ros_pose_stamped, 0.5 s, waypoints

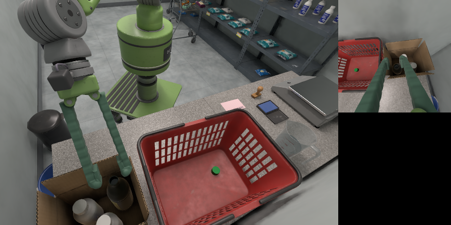R 352 -870 299, 40 -39 -83, -70 -71 0, 43. Camera 502 -974 696, -16 63 -76, 94 33 8
pose: {position: {x: 0.3517, y: -0.8704, z: 0.2991}, orientation: {x: 0.884, y: -0.363, z: 0.274, w: 0.110}}
gripper: {position: 0.0432}

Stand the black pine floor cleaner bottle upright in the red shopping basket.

pose: {position: {x: 0.3469, y: -0.8715, z: 0.2505}, orientation: {x: 0.884, y: -0.362, z: 0.275, w: 0.112}}
